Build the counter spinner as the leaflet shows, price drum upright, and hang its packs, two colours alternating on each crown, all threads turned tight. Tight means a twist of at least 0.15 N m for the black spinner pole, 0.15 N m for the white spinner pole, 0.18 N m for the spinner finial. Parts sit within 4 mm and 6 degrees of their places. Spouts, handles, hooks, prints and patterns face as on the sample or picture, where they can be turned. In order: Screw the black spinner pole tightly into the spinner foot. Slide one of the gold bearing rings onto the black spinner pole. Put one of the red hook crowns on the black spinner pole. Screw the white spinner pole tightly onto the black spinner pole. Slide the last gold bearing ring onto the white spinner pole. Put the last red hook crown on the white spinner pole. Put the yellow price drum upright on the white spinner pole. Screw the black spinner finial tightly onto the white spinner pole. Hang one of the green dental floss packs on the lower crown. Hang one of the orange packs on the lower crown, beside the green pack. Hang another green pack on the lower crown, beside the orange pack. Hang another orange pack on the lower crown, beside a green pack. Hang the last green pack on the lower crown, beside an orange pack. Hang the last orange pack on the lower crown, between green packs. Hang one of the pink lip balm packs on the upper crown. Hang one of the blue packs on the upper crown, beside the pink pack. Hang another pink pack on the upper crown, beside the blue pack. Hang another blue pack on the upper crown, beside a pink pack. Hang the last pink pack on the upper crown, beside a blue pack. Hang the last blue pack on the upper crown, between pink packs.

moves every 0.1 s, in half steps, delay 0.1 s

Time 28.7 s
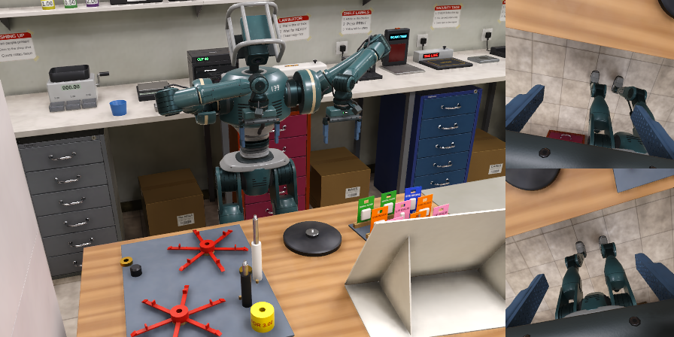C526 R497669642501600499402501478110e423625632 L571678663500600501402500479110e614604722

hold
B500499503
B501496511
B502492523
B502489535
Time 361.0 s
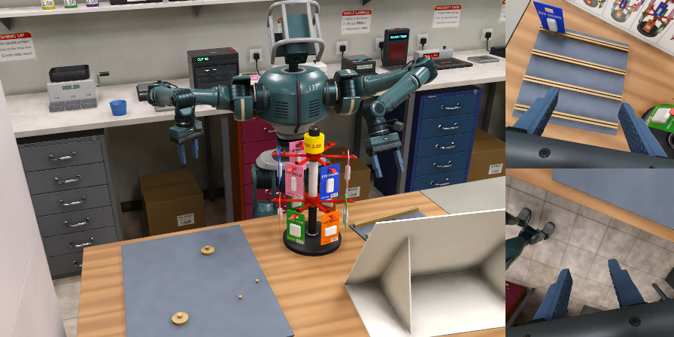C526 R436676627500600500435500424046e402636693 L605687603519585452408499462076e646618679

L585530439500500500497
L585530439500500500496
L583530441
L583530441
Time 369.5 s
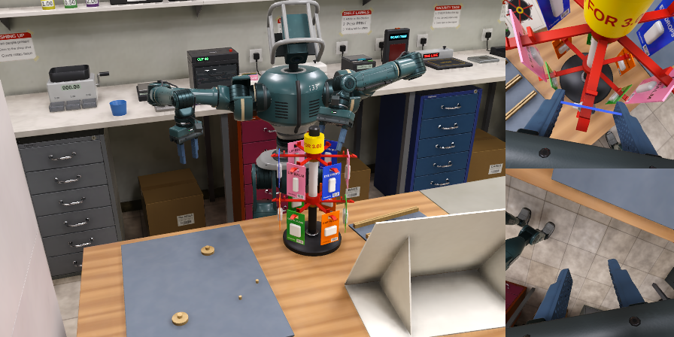C526 R436676626500600500435500424046e402636693 L551663609471585456416500555062e632611670

L504504499500504500500
L506506497500506500500
L505506497500506500517
hold
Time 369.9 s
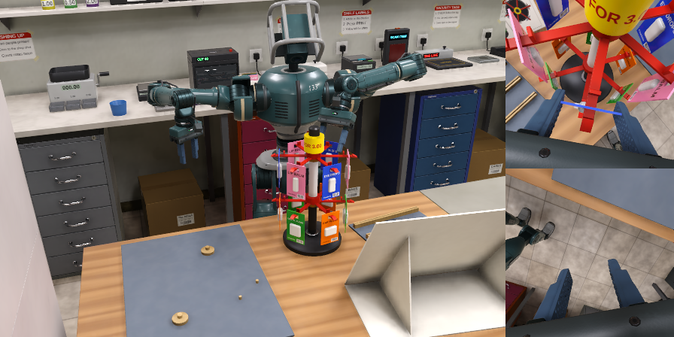C526 R436676627500600500435500424046e402636693 L552663609469585457418500558062e633612670

hold
hold
L503500505
L513494520
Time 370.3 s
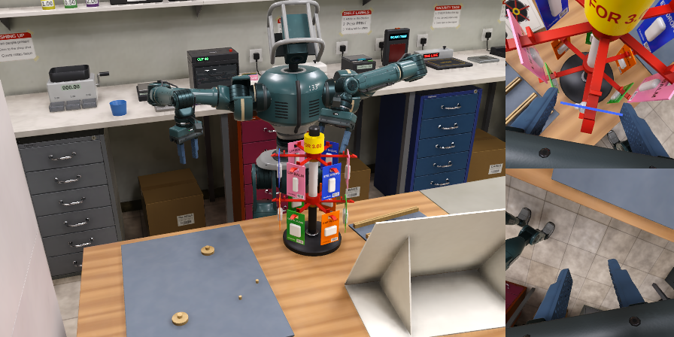C526 R436676627500600500435500424046e402636693 L552664609469585458419500558079e634613669

L527486536
L536480549
L541478556500500500506e542494550
L544476561
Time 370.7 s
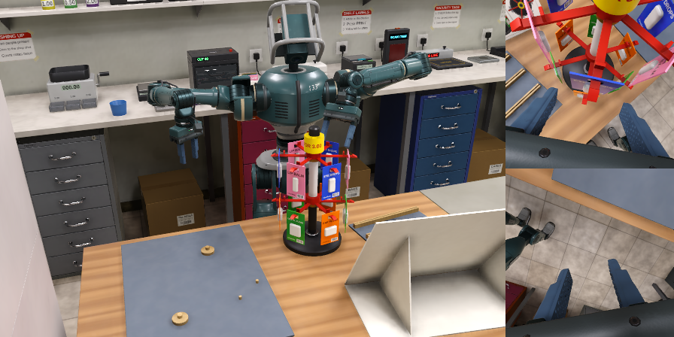C526 R436676627500600500435500424046e402636693 L558661617469585457419500558079e640612675

L544476561502500500506
L537480552
L529486540
L515492522
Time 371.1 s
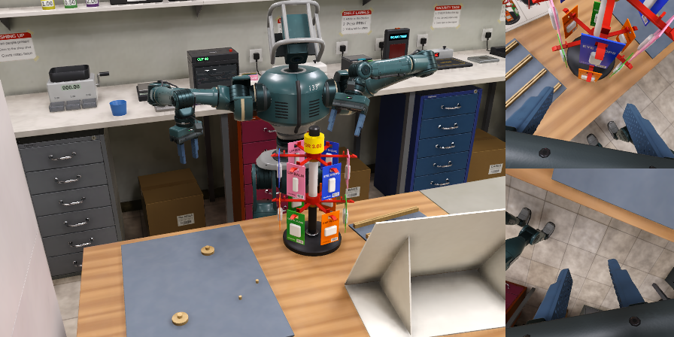C526 R436675627500600500435500424046e402636693 L566656628469585457419499558089e649613686

hold
hold
hold
hold
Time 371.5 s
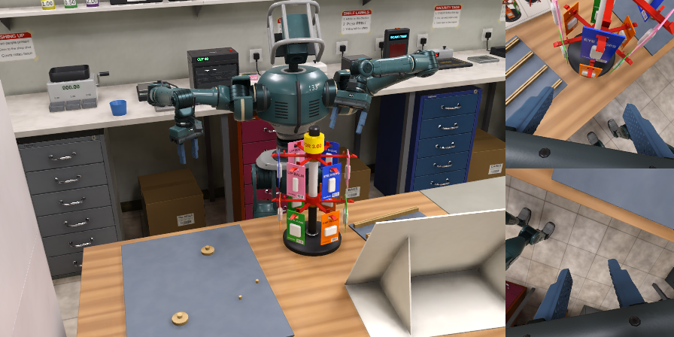C526 R436676626500600500435500424046e402636693 L568655630469585458419499558089e651614689

hold
hold
hold
hold
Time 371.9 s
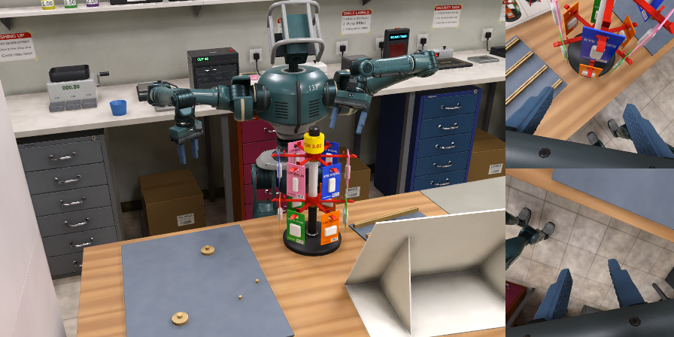C526 R436676627500600500435500424046e402636693 L568655630469585458419499558089e651614689

hold
hold
hold
hold
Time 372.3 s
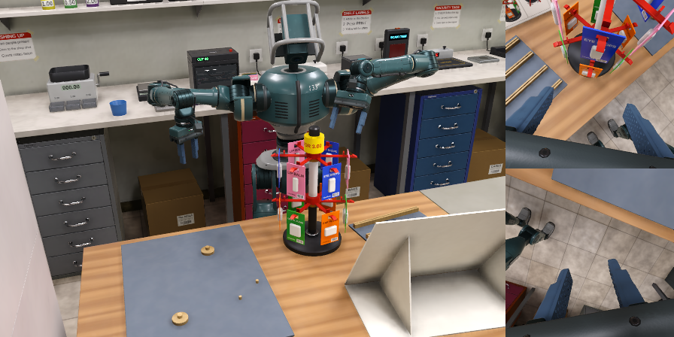C526 R436676627500600500435500424046e402636693 L568655630469585458419499558089e651614689

done
